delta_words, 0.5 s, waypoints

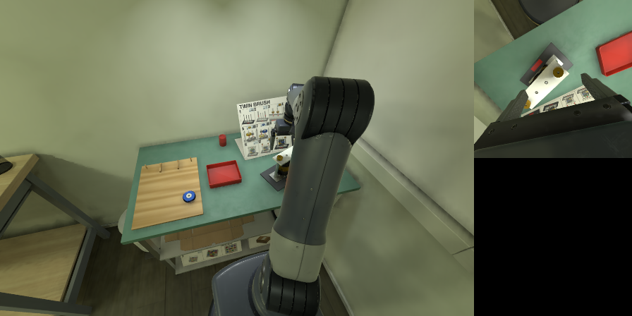R 205 503 557, 0 100 -1, -100 0 -9, 110. Base. Head -16 46. Camera 1543, 0 72 69, 100 0 0

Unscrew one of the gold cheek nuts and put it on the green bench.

R left 6 down 15 near 5 close 38 E499500
